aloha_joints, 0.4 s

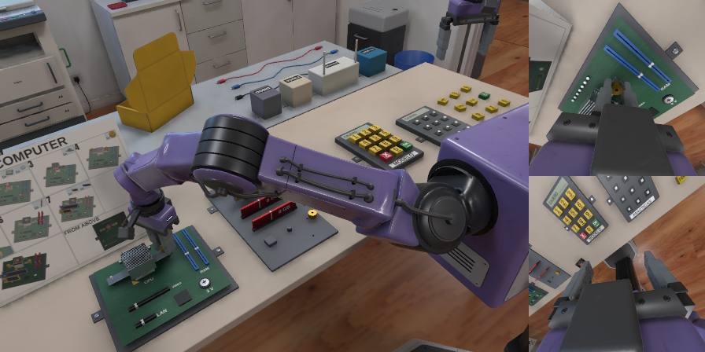R joints 155 49 52 107 91 118 -151, 421 -230 319, 0 0 -100, -39 -92 0, 94. L joints 143 51 -8 78 -21 -66 -57, 470 580 45, 0 -1 -100, -83 -55 1, 21. Torso joints 708. Base. Camera -205 612 718, 72 -32 -62, -46 -88 -8
[2.501, 0.893, -0.144, 1.355, -0.374, -1.156, -0.989, 0.22, 2.707, 0.862, 0.911, 1.866, 1.582, 2.061, -2.639, 1.00, 0.708, 0.000, 0.000, 0.000]

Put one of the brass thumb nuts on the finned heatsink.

[2.518, 1.067, 0.032, 1.354, -0.599, -1.287, -1.756, 0.16, 2.707, 0.861, 0.912, 1.866, 1.582, 2.061, -2.638, 1.00, 0.708, 0.000, 0.000, 0.000]
